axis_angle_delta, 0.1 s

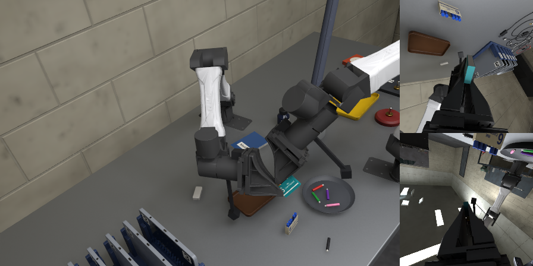R 394 91 139, -29 96 4, -88 -26 -40, 9. L 382 88 168, 49 -50 -71, 87 26 42, 6. Camera 909 357 792, -57 -54 -62, -59 79 -14

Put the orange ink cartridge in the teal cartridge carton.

right position: -0.1 0.0 -0.1; rotation: -0.32 0.27 0.91 0.3; gripper: 0.7
left position: 0.2 0.0 0.0; rotation: -0.05 -1.00 0.02 0.5; gripper: 2.1
